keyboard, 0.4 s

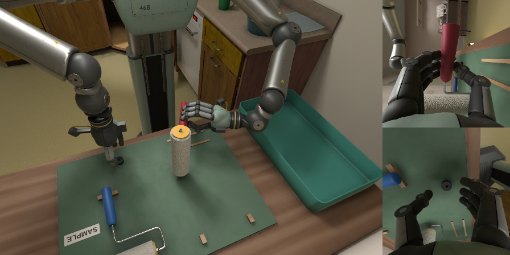R -227 607 437, 0 100 4, -22 -4 98, 55, tips 0 -37 145, 23 35 147, 0 35 146, -23 36 147. L 1 551 544, -99 5 9, 5 100 -1, 21, tips 0 22 144, 23 -17 146, 0 -17 146, -23 -17 146. Base. Camera 677, 2 74 67, 100 -3 0

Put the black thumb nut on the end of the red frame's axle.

R> f4 x1 thumb 0 2 0 index 0 -2 0 middle 0 -2 0 ring 0 -2 0 L> x15
